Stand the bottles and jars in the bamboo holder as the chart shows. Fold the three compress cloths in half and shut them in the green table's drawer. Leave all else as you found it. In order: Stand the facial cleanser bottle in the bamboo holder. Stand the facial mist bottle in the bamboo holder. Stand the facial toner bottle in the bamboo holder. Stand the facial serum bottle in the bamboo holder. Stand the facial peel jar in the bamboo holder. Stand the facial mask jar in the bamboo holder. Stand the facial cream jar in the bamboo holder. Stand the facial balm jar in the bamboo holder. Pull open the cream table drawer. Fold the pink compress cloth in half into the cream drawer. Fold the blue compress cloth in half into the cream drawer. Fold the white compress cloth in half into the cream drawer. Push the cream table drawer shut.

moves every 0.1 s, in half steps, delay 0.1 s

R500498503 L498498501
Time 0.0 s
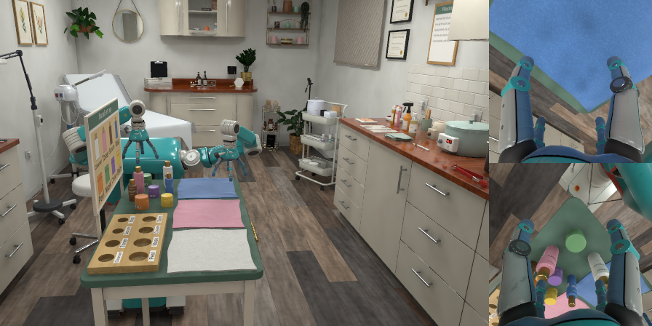C515 R387608657500600500599500511126t500427623i572500623m500572623r428500623e324588647 L486629664500600501401500488126t500573623i573500623m500427623r427500623e511609723

R500494503 L500494503
R500486503e500490503 L500486503e500490503
R500476503e498478507 L500476503e498478504
R498468504e496470508 L500466503497500500500e500468506
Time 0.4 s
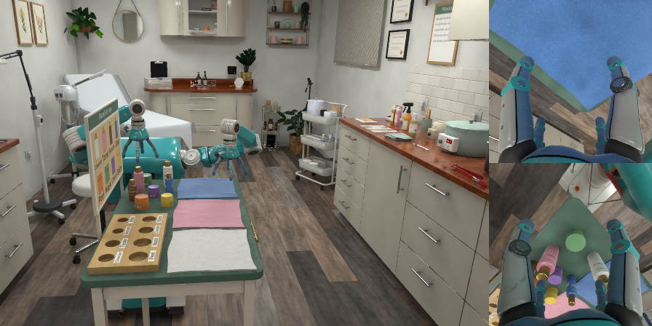C515 R387606657500600500599500511126t500427623i572500623m500572623r428500623e324587647 L486628664500600501401500488126t500573623i573500623m500427623r427500623e511608723

R500460503497500500500e498464510 L500460503e500464503
R500452503e499456511 L500452503e500458500
R500446503e500452513 L500446503e499454498
R500442503e500450516 L498442501e497448500
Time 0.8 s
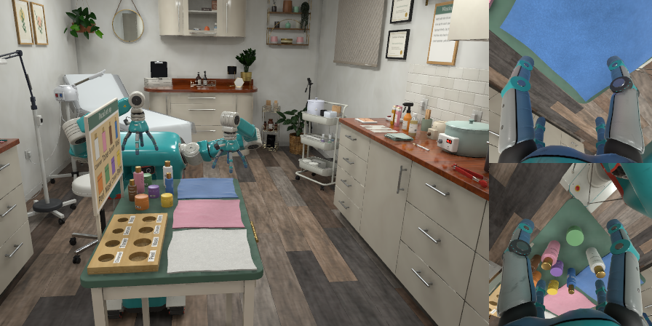C515 R386596657500600499599500511126t500427623i572500623m500572623r428500623e323576651 L486617664500600500401500488126t500573623i573500623m500427623r427500623e511598724

R500448503e500454513 L498448501e497452503
R500456503e498458510 L500454503e497456503
R501458502e499460508 L501456502e500458503
R501456502e499458508 L500454500e498458501
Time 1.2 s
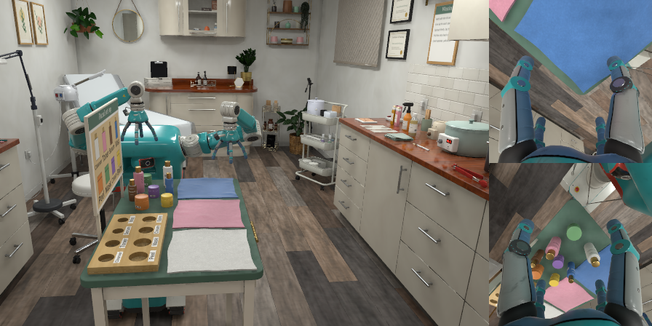C515 R387586658500600499599500511126t500427623i572500623m500572623r428500623e323567653 L486607664500600500401500488126t500573623i573500623m500427623r427500623e510588724

R498452501e498456510 L498454501e498456501
R498456501e496458508 L498456501e498458501
R498456501e499458508 L501456502e498458501
R500458500e499460508 L501458502e498460501
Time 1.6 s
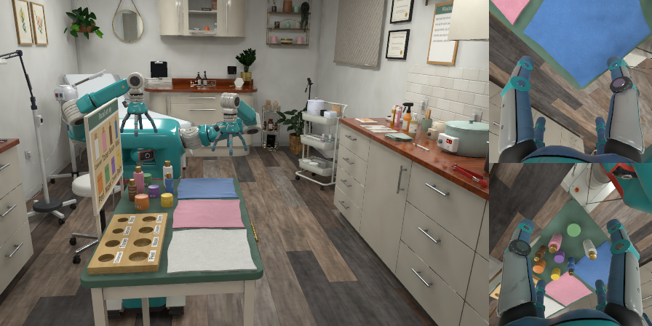C515 R386577658500600499599500511126t500427623i572500623m500572623r428500623e323557655 L486598664500600500401500488126t500573623i573500623m500427623r427500623e510578724

R501458502e501462507 L498458501e498462501
R501460502e500462506 L498460501e498462501
R500456503e498460507 L501458502e498458501
R498458501e500460506 L501458502e498460501
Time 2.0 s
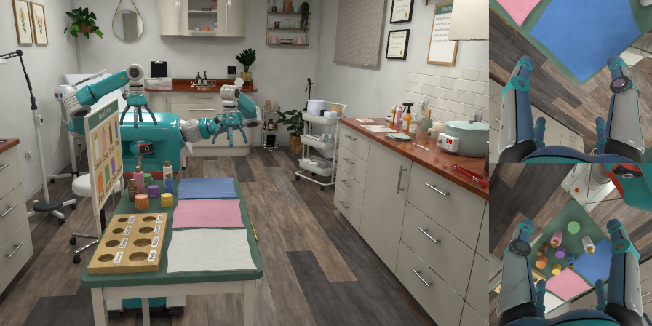C515 R387569657500600499599500511126t500427623i572500623m500572623r428500623e323551656 L486590664500600500401500488126t500573623i573500623m500427623r427500623e510572724

R498458501e500460506 L498456501e498460501
R500456500e500460506 L498456501e498458501
R501456502e500460506 L500456500e498458501
R501456502e500458506 L500456500e498458501
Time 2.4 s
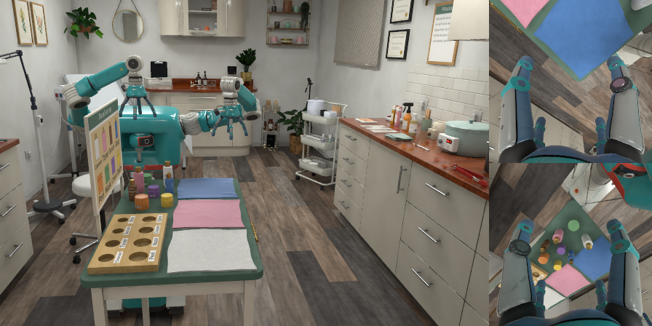C515 R387560657500600499599500511126t500427623i572500623m500572623r428500623e323542658 L486582664500600500401500488126t500573623i573500623m500427623r427500623e509563724

R500456500e500458506 L500456500e498458501
R498458501e498460504 L498456501e498458501
R498458501502500499500e498460504 L500458503e498460501
R500460500e500462503 L500460503e500462500
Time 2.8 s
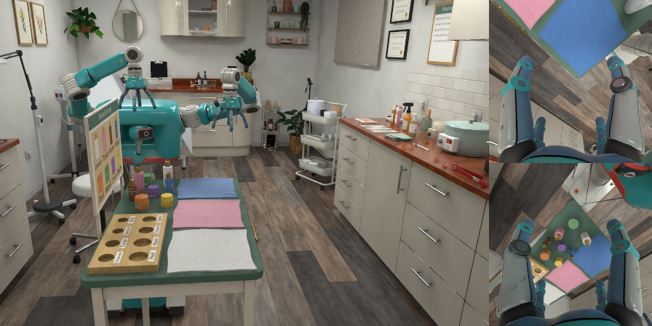C515 R387552657500600499599500511126t500427623i572500623m500572623r428500623e323533659 L486573664500600500401500488126t500573623i573500623m500427623r427500623e509554724

R500460500e500462503 L500462500e500462500
R501466502e501464502 L500466500501500502500e500462503
R498474501e499470498 L500472500e501464504
R498482501501500502500e499480498 L498482501e500478503
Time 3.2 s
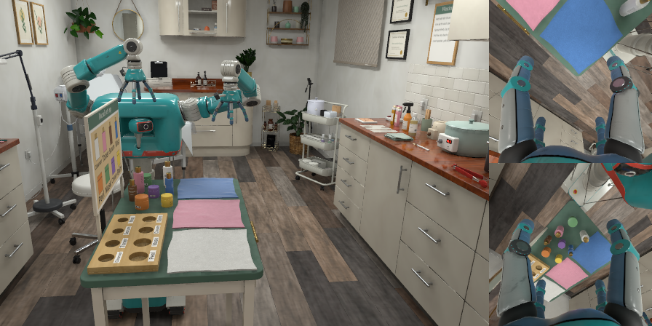C515 R387544657501600500599499511126t500427623i572500623m500572623r428500623e323525660 L486566664500600501401500488126t500573623i573500623m500427623r427500623e509546724

L500492503
hold
R501496502
hold
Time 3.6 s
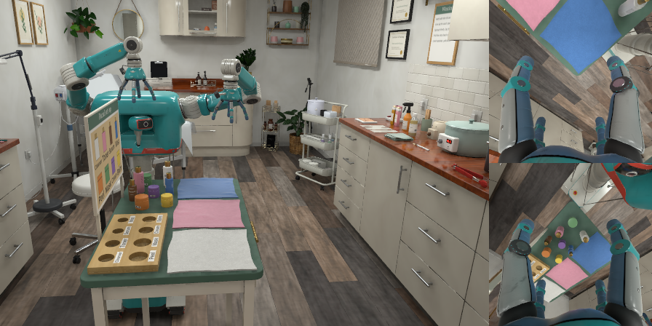C515 R387543657500600501599500511126t500427623i572500623m500572623r428500623e323523660 L486565664500600501401500488126t500573623i573500623m500427623r427500623e509543725

hold
R494498502497504500500t500504500i496500500m500496500r504500500
R486500502497508500500t500512500i488500500m500488500r512500500e479492497
R474502501496512498500e462484495 L498496501
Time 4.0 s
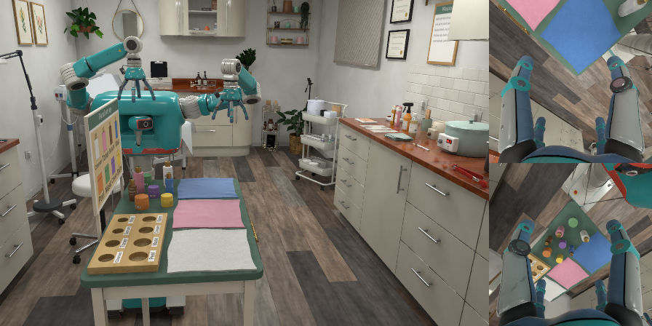C515 R386543657500600500600500509126t500430623i570500624m500570624r430500624e322523660 L486564664500600501401500488126t500573623i573500623m500427623r427500623e509543725

R464504501496518498500t500510499i490500499m500490499r510500499e449478498
R453508500494524500500t500507499i490500499m500490499r510500499e436472501
R445510499493530498500t500506500i489500500m500489500r511500500e427464509
R440510500493530498500t500505500i488500500m500488500r512500500e423460517
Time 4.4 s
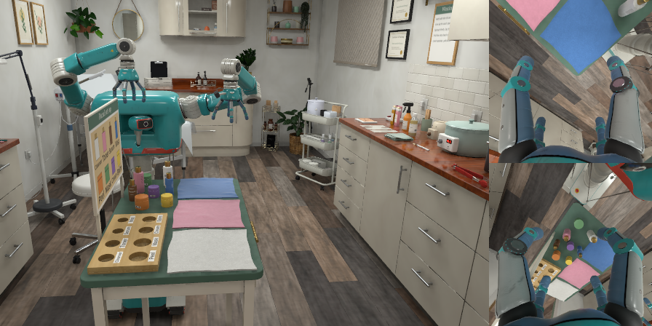C515 R376546656501600495600499492097t500444623i554500623m500554623r446500623e308516660 L486564664500600501401500488126t500573623i573500623m500427623r427500623e509543725

R440510500493530498500t500506500i488500500m500488500r512500500e428470516
R440508500492532499500t500507500i495500500m500495500r505500500
R442510499492532499500t500508500i495500500m500495500r505500500
R441510498493532498500t500508500
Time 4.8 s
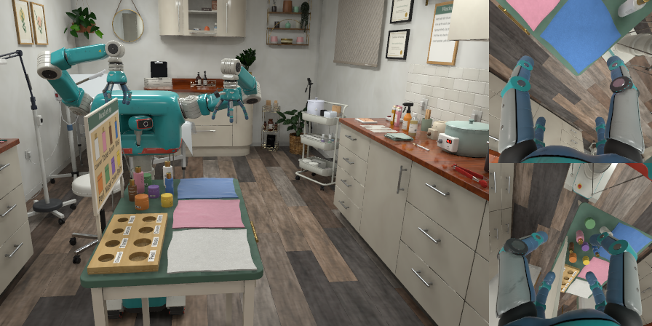C515 R363549656500599489595496469081t500451623i545500623m500545623r455500623e293512662 L486564664500600501401500488126t500573623i573500623m500427623r427500623e509543725

R442510499493530498500t500503500i489500499m500489499r511500499
R442510499492530499500i499500500m500499500r501500500
R442510499492532499500t500504500i495500500m500495500r505500500
R442510499493532498500t500503500i504500500m500504500r496500500
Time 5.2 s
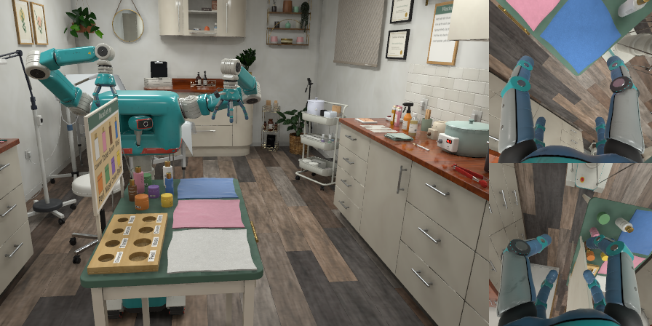C515 R352551655499599484587493451071t500455623i540500623m500540623r460500623e284512664 L486564664500600501401500488126t500573623i573500623m500427623r427500623e509543725

R442510499493530498500t500502500i503500500m500503500r497500500e447498521
R442510499492530499500
R443510501492530499500
R442510499493532498500
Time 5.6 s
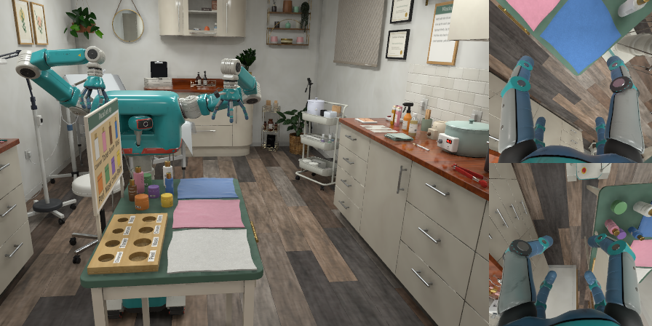C515 R340554655496598479573489433071t500457623i542500623m500542623r458500623e272512668 L486564664500600501401500488126t500573623i573500623m500427623r427500623e509543725

R441510498493532498500
R442510499493532498500
R443510501492530499500
R442510499492530499500
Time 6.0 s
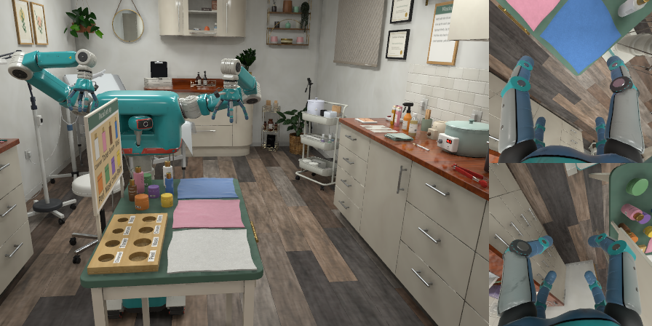C515 R327557654492597475555484418072t500457623i543500623m500543623r457500623e262513673 L486564664500600501401500488126t500573623i573500623m500427623r427500623e509543725

R445510499493530498500
R450510500494528500500
R459506501494522500500
R472504500497516500500e480502520
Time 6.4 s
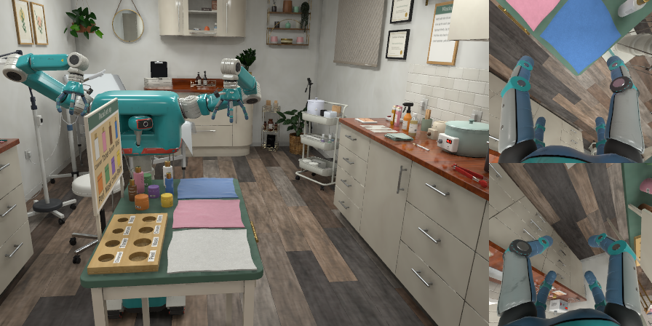C515 R316559654487595473537479409072t500457623i543500623m500543623r457500623e253516678 L486564664500600501401500488126t500573623i573500623m500427623r427500623e509543725

R483502501497510500500
R493498501
hold
R498498501
hold
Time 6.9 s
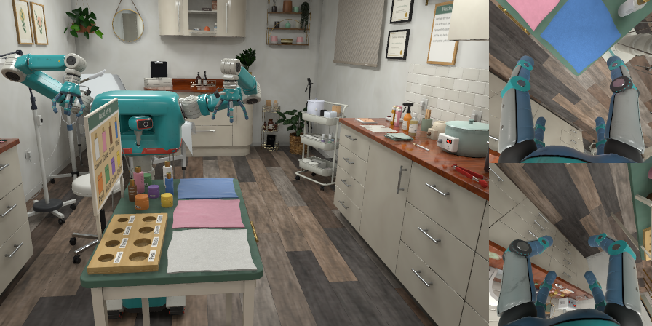C515 R312560654486595472531477408072t500457623i543500623m500543623r457500623e249517681 L486564664500600501401500488126t500573623i573500623m500427623r427500623e509543725

hold
B498500506
B496500516
B493500529
R501496504 L501496507 B489501542
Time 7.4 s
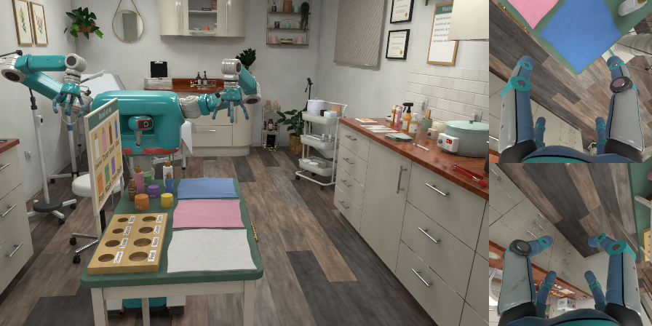C515 R314560653486595472532477408072t500457623i543500623m500543623r457500623e250517680 L487564666500600501401500487126t500573623i573500623m500427623r427500623e509543728

B486502552
B485503562
R502498499 L501498502 B483503573
B481504582
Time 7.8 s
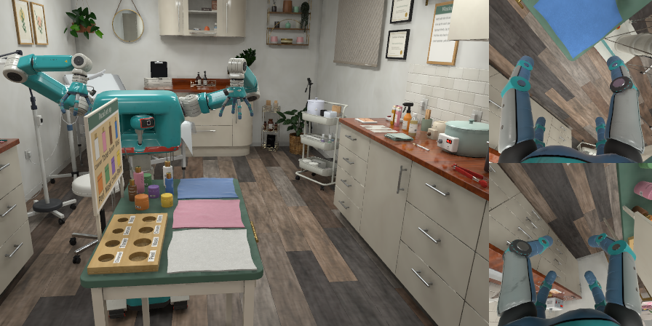C515 R323560653490595470544477413072t500457623i543500623m500543623r457500623e257517671 L494564688500600501403500475126t500573623i573500623m500427623r427500623e507543751

B479506590
R501498502 B479507597
L501498502500498500500 B479508604
B480510607
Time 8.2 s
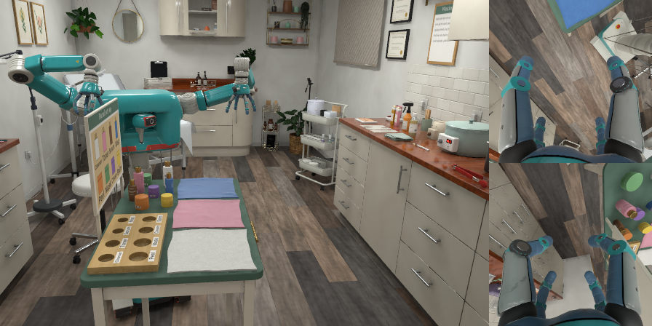C515 R337560655496595469559477422072t500457623i543500623m500543623r457500623e268516660 L498564721499600500410500457126t500573623i573500623m500427623r427500623e500543785

B482511603
B484514598
B486515591
B489516583
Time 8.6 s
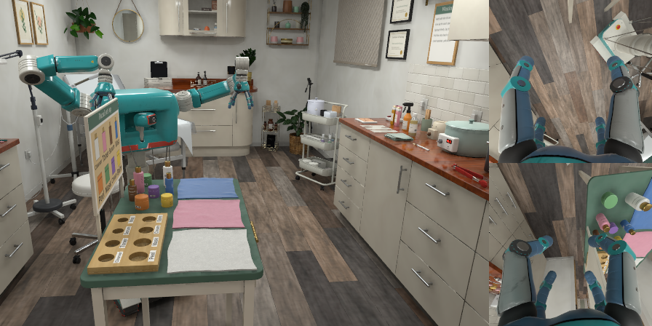C515 R353560659502595468574477436072t500457623i543500623m500543623r457500623e285516650 L497564757499600500421500439126t500573623i573500623m500427623r427500623e484543821

B492518572
B494519557
R500498500 L502498499 B497520539
R496498498 L499498496
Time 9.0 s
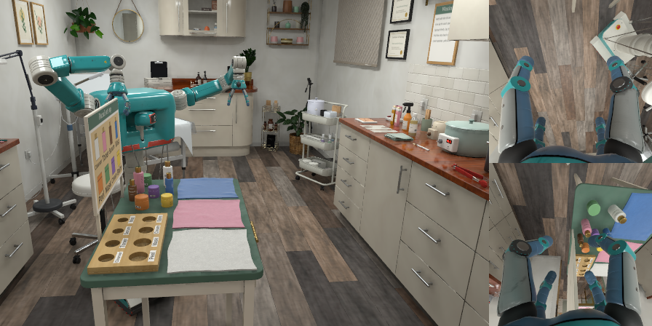C515 R367560663507595469583477450072t500457623i543500623m500543623r457500623e303516641 L492564784499600500433500426126t500573623i573500623m500427623r427500623e468543846

B501522509
R499498498 L502500496500502500500 B500523502
B499523502
B499523505
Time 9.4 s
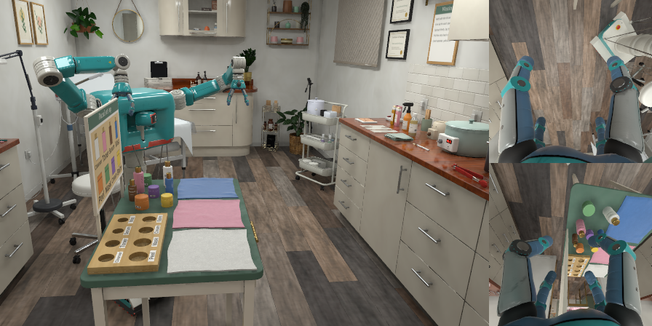C515 R369560663508595470585477452072t500457623i543500623m500543623r457500623e304517641 L491564787499600500434500425126t500573623i573500623m500427623r427500623e467543848

B499523509
L500498500 B498523511
B498523513
B497523517
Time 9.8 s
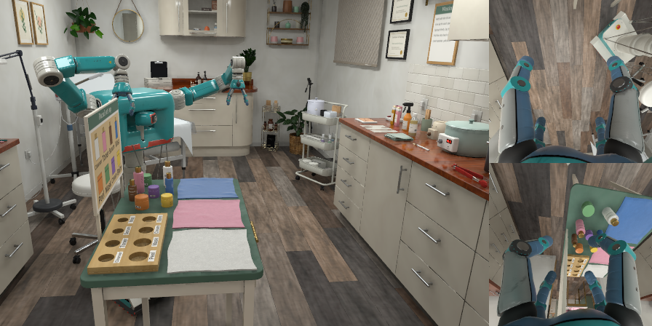C515 R370560663509595470585477453072t500457623i543500623m500543623r457500623e305517641 L491565789499600500435500424126t500573623i573500623m500427623r427500623e465543849

B497524517
B497524521
B497524522
B496525523
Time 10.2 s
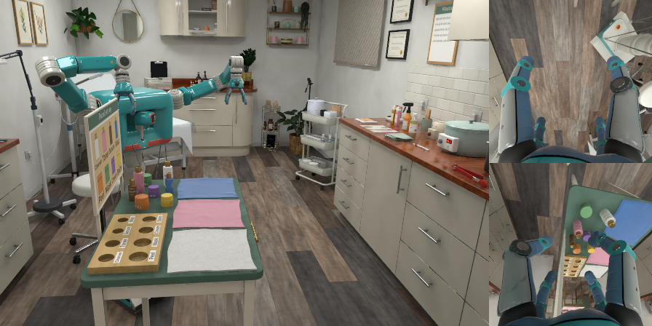C515 R372560665510595470587477456072t500457623i543500623m500543623r457500623e308517639 L488564794499600500438500422126t500573623i573500623m500427623r427500623e460543854

B496525525
L497496503 B495526528
R501498502 B495526528
B495527531
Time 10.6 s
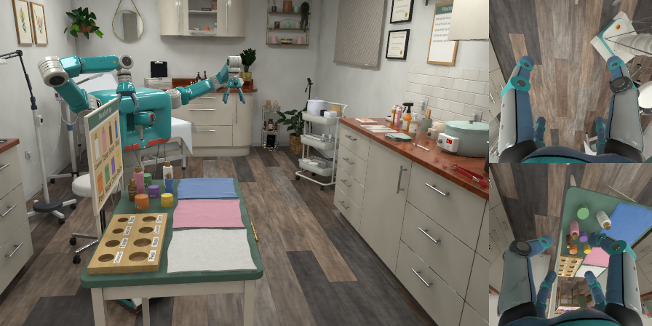C515 R374560667511595470588477459072t500457623i543500623m500543623r457500623e311517639 L485564800499600500440500420126t500573623i573500623m500427623r427500623e456543858

B495527531
B495528530
L497498503 B495528532
R497496503 B495529530
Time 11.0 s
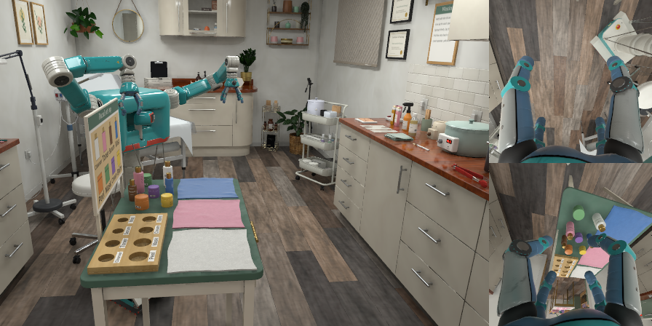C515 R378560669512595471591477464072t500457623i543500623m500543623r457500623e316517638 L482564808499600500445500416126t500573623i573500623m500427623r427500623e449543865

B495530530
B495531529
L498496501 B495531528
B495532528
